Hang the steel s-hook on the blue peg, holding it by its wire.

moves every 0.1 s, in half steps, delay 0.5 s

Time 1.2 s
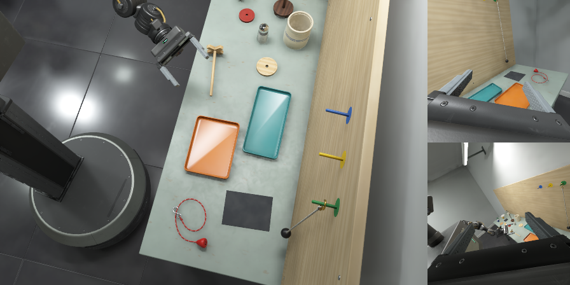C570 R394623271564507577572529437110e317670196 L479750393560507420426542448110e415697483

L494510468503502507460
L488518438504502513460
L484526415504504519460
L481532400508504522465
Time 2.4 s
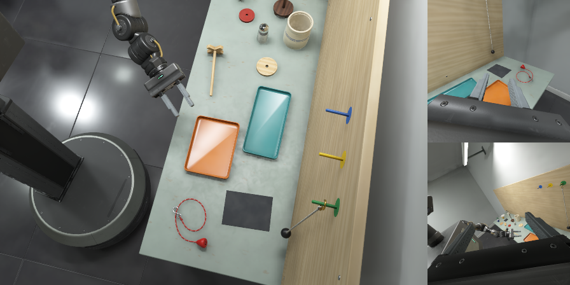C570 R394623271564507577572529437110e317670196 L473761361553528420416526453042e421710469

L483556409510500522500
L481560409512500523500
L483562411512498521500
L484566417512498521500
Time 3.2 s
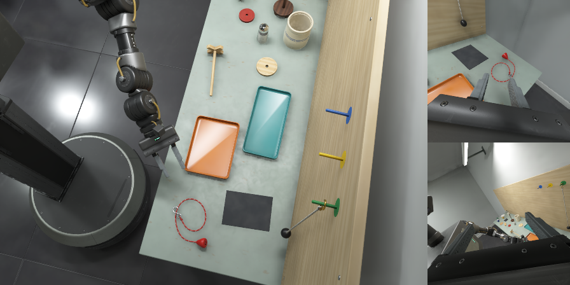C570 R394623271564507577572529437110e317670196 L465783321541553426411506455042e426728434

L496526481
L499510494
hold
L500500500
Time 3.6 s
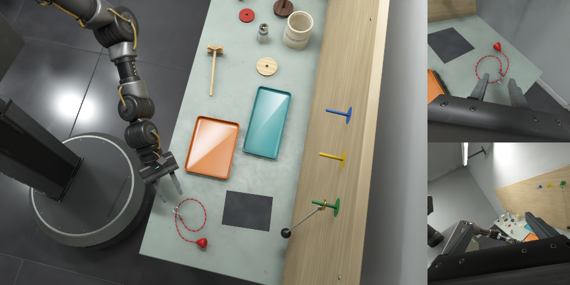C570 R394623271564507577572529437110e317670196 L462796307536561430411500454042e425732415

L500500500
hold
L500502500500502500488
L502506498
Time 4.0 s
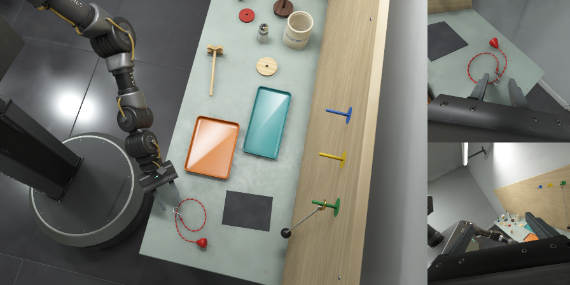C570 R394623271564507577572529437110e317670196 L461800305536561430411500454042e424733412

L505508495500504500500
L504508493500504500500
L505510495500504500500
L503510496500504500500
L503510496502504500500
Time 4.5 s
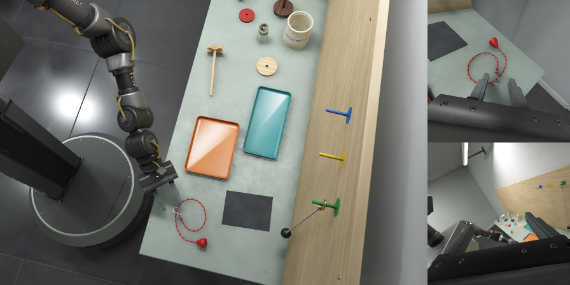C570 R394623271564507577572529437110e317670196 L462801305536561430411500455033e425733411

L503510494500506500500
L503510494500506500500
L503512496
L501510496500504500500
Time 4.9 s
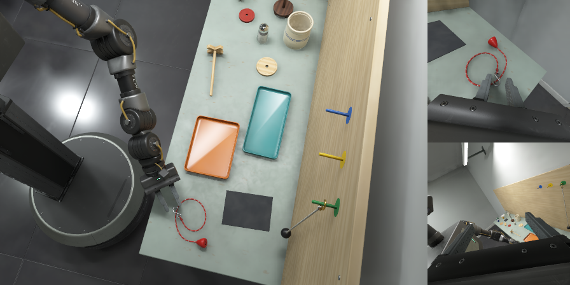C570 R394623271564507577572529437110e317670196 L463802303534561428409500458030e425732409

L503510496
L503510496
L501510496
L501510496
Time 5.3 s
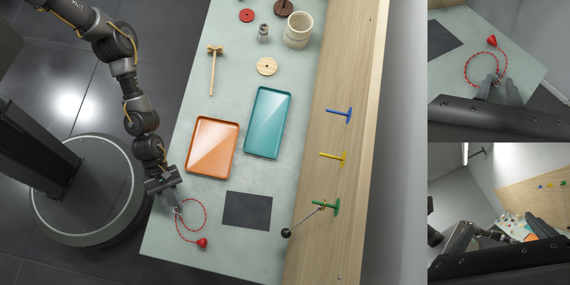C570 R394623271564507577572529437110e317670196 L463805302531562428408500461030e426732406

L501508496
L500508498
L500500500
hold
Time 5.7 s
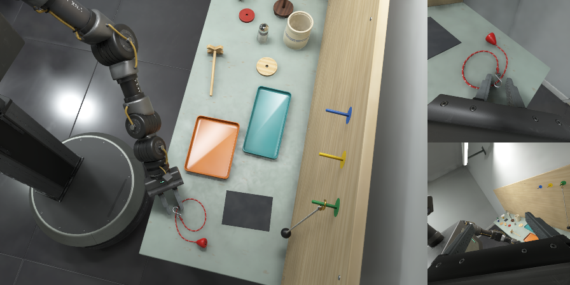C570 R394623271564507577572529437110e317670196 L463807301530561427408500462030e426732404

hold
hold
hold
hold
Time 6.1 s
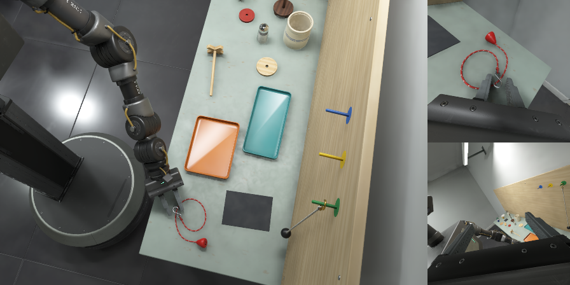C570 R394623271564507577572529437110e317670196 L463807301530561427407500462030e426732403

L500500500500500500470
hold
hold
L502498500
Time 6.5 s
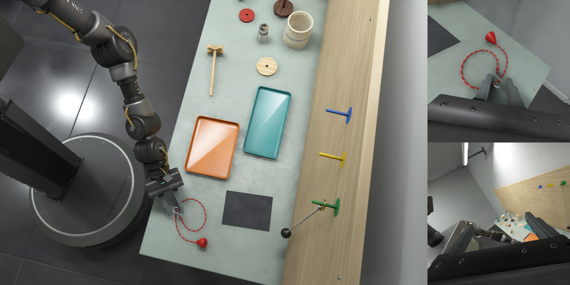C570 R394623271564507577572529437110e317670196 L463807301530561427408500462030e426732403

hold
hold
hold
hold
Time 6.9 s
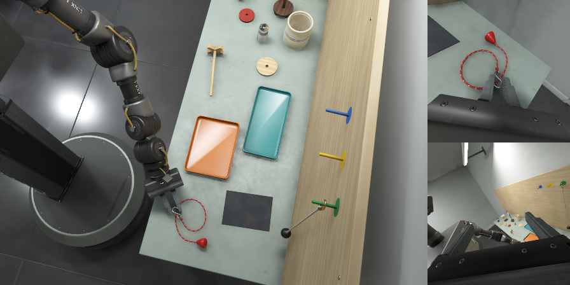C570 R394623271564507577572529437110e317670196 L463807301530561427407500462018e426732403

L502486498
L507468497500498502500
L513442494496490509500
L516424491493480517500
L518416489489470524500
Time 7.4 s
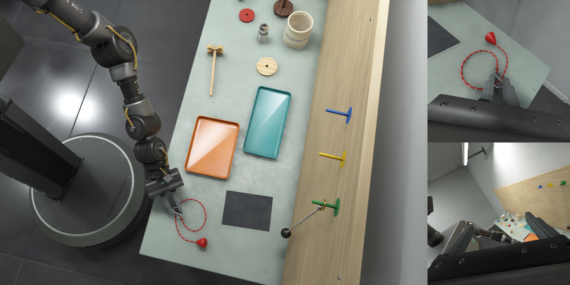C570 R394623271564507577572529437110e317670196 L463807301530561427408500462018e426732403

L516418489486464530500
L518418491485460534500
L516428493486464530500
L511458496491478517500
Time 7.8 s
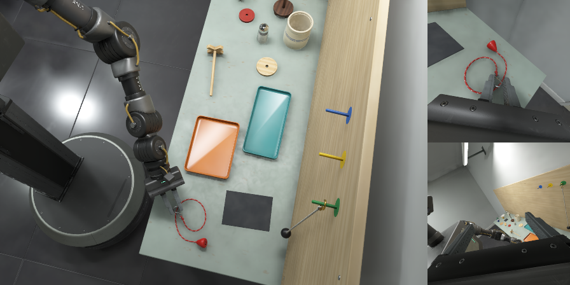C570 R394623271564507577572529437110e317670196 L466797300532562428411494456020e429730407

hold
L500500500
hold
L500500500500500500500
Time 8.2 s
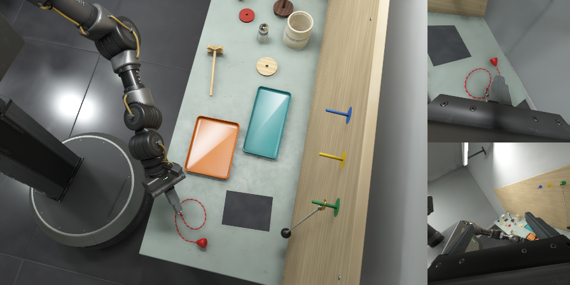C570 R394623271564507577572529437110e317670196 L469780298537562431429471436000e428731409

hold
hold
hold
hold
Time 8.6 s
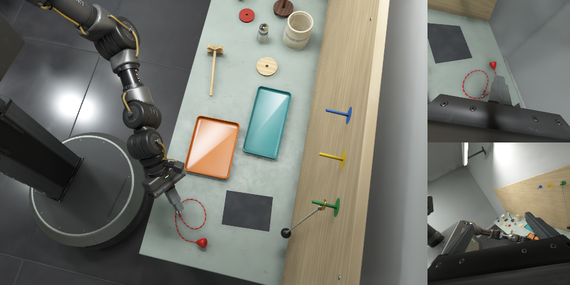C570 R394623271564507577572529437110e317670196 L470779298538562431432468434000e428731409

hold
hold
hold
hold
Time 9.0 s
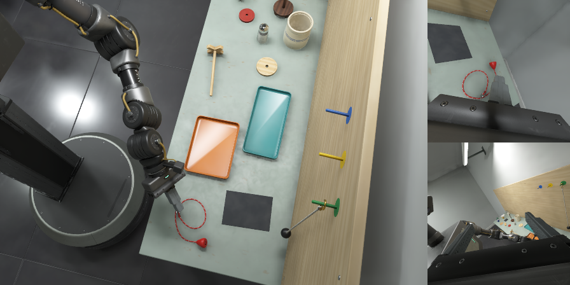C570 R394623271564507577572529437110e317670196 L470779298538562431432468434000e428731409

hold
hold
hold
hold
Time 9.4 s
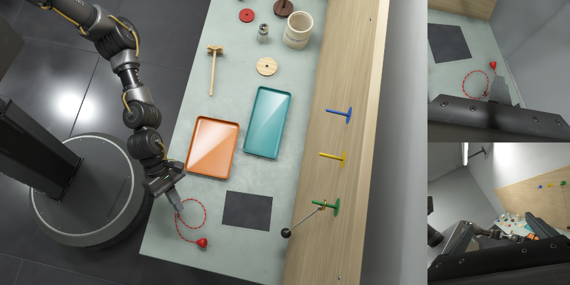C570 R394623271564507577572529437110e317670196 L470779298538562431432468434000e428731409

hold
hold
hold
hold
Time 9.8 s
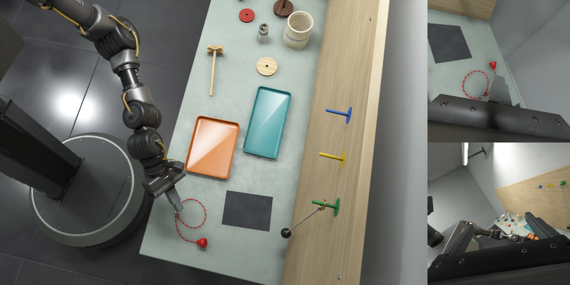C570 R394623271564507577572529437110e317670196 L470779298538562431432468434000e428731409

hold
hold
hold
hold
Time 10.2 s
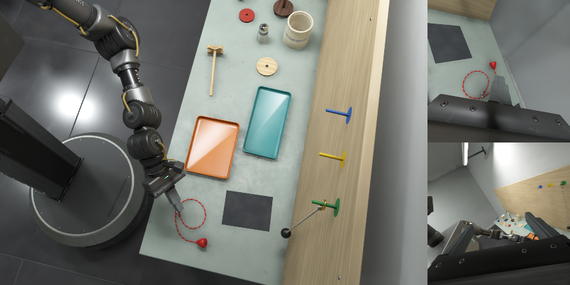C570 R394623271564507577572529437110e317670196 L470779298538562431432468434000e428731409

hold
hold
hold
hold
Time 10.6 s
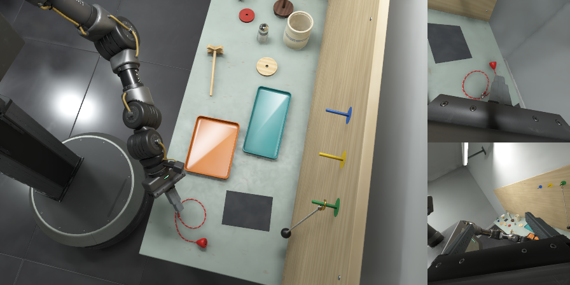C570 R394623271564507577572529437110e317670196 L470779298538562431432468434000e428731409

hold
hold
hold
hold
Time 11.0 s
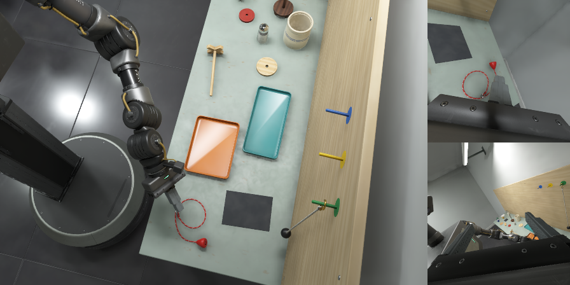C570 R394623271564507577572529437110e317670196 L470779298538562431432468434000e428731409

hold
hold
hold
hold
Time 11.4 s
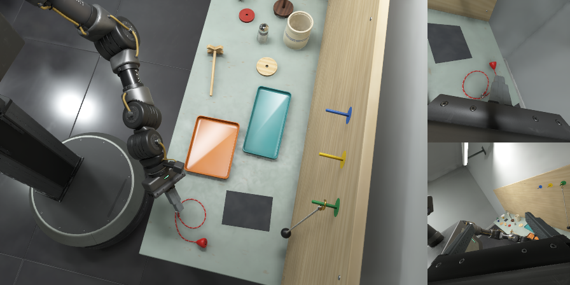C570 R394623271564507577572529437110e317670196 L470779298538562431432468434000e428731409

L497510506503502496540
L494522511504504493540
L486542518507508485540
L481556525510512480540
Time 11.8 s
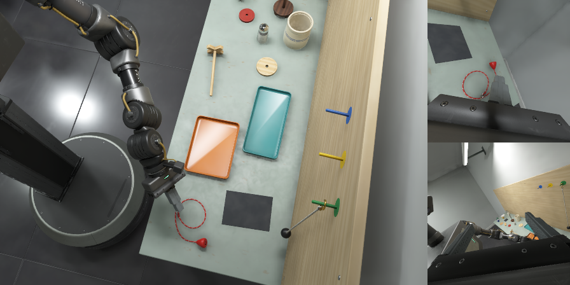C570 R394623271564507577572529437110e317670196 L470779298538562431432468434000e428731409

L478568530515514476500
L478570530515514476500
L479562526512512478500
L482552521512510482500
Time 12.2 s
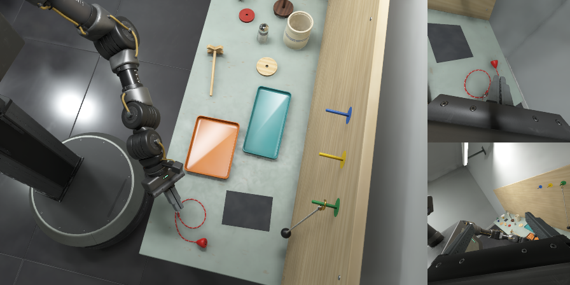C570 R394623271564507577572529437110e317670196 L468783299539562432428474435016e427731410

L487536516509508487500
L492524511505504493500
L497510506503502496500
hold
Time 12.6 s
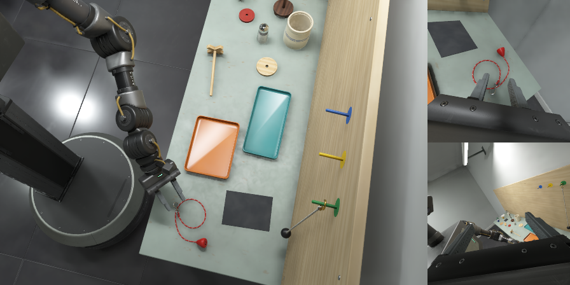C570 R394623271564507577572529437110e317670196 L464797305542562434420492441042e424733412

L500500500
hold
hold
L500500498500494502484
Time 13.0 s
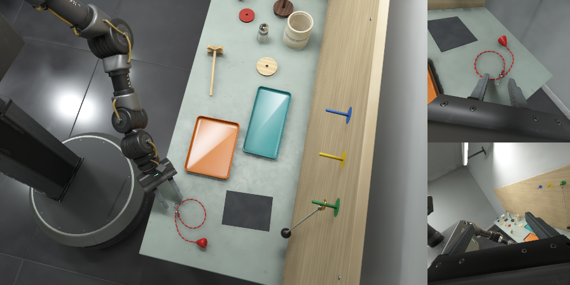C570 R394623271564507577572529437110e317670196 L462802308544562435417500444042e422734411

L503504496499486504500
L505506495500480508500
L507506493500476508500
L507506493500474508500
L505510497500474508500
L503508496501480506500
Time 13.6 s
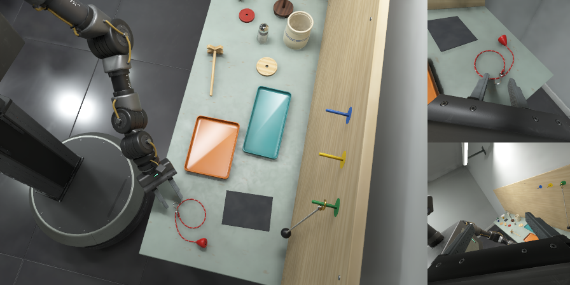C570 R394623271564507577572529437110e317670196 L462802307545562436419499442042e421735410

L503510496499486504500
L502510498500492502500
L502510498
L500508500
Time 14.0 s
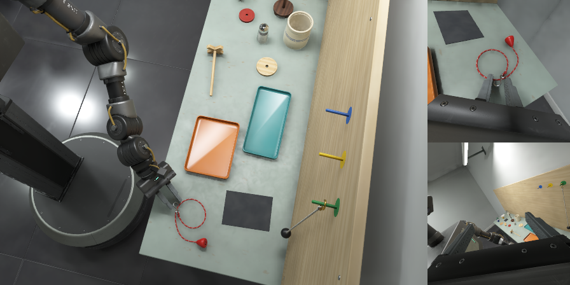C570 R394623271564507577572529437110e317670196 L464804306551565444430495429026e417736404

L500506500
L500506500
L500506500
L500508500
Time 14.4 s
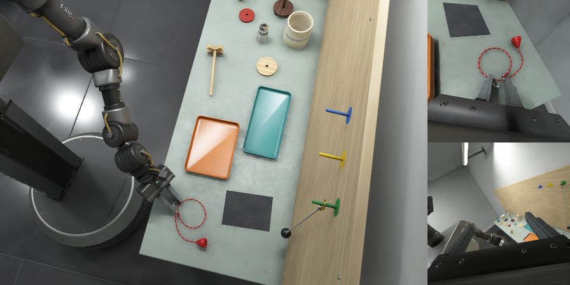C570 R394623271564507577572529437110e317670196 L464806306554566449436493423026e415737401

L500500500
hold
hold
hold
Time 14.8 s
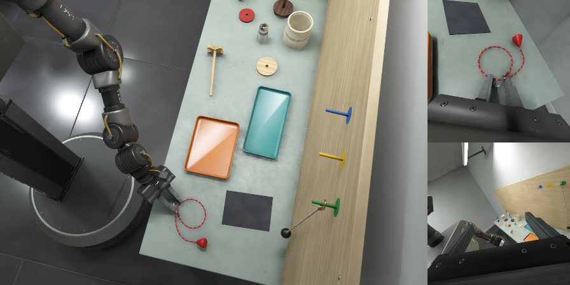C570 R394623271564507577572529437110e317670196 L464807306554566449436493423026e415737400

hold
hold
L500500500500500500474
hold
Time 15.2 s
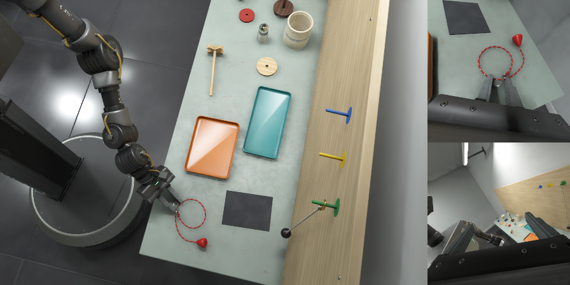C570 R394623271564507577572529437110e317670196 L464807306554567449436493423026e415737400

hold
L500500500
hold
hold
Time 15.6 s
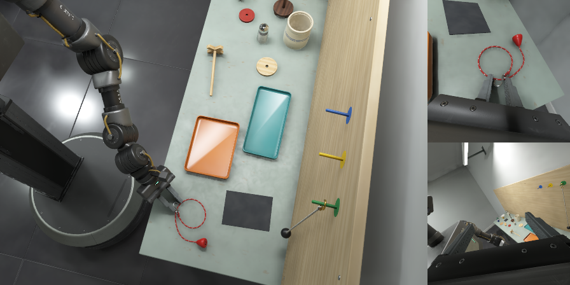C570 R394623271564507577572529437110e317670196 L464807306554566449436493423026e415737400

hold
hold
L500498502502502498500
L497494506505506495500
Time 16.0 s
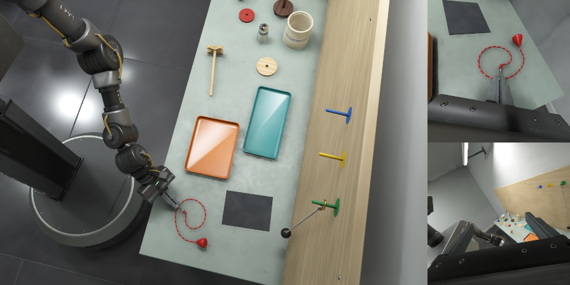C570 R394623271564507577572529437110e317670196 L464807306554566449436493423003e415737400

L492490511508512491500
L488490518511516486500
L486490520513520484500
L483494523516522483500
L483500523516522483500
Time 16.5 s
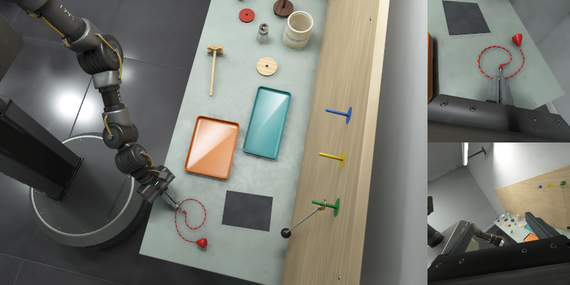C570 R394623271564507577572529437110e317670196 L464807306554566449435495424003e415737401

L483506523516520483500
L486506518513518484500
L489506516513516488500
L492504511508512491500
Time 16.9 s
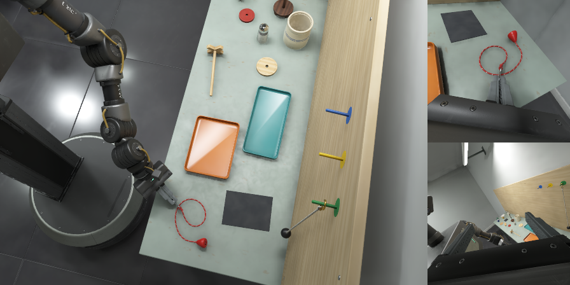C570 R394623271564507577572529437110e317670196 L461805310555565448426509434003e418736407

L495502507505506495500
L497502504503502496500
hold
hold
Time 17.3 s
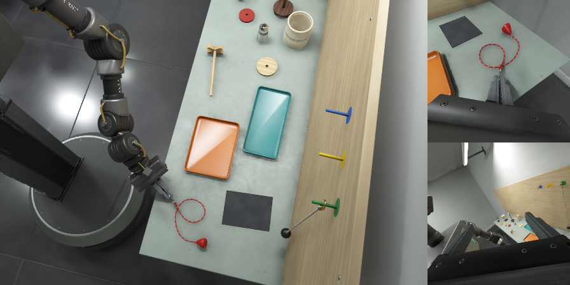C570 R394623271564507577572529437110e317670196 L458806314555565447419524446003e420735410

hold
L500500500500500500539
hold
hold
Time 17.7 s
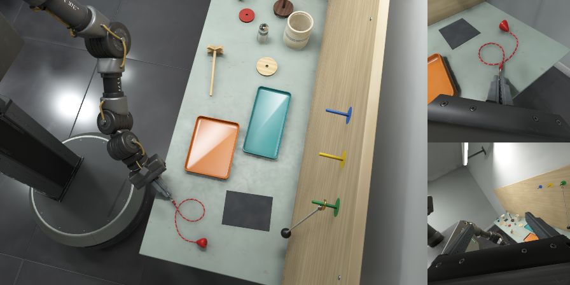C570 R394623271564507577572529437110e317670196 L457806315555564447419528449003e420735411

hold
hold
L493506495500502502500
hold
hold
